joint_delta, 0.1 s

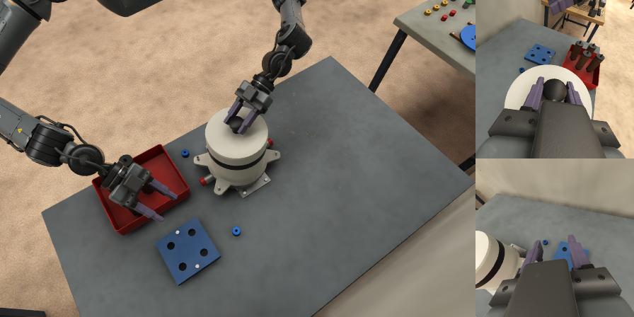R joints 21 68 -28 107 -31 -10 72, 597 -338 274, 76 38 -52, 44 -90 0, 52. L joints 42 29 -47 98 -56 -5 48, 504 -44 249, 15 -85 -50, -99 -17 0, 43. Torso joints 484. Base. Camera 913 -360 994, -38 30 -88, 63 78 -1

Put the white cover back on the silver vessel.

R502499500498498500500493 L501499499497501501499515 B500500500
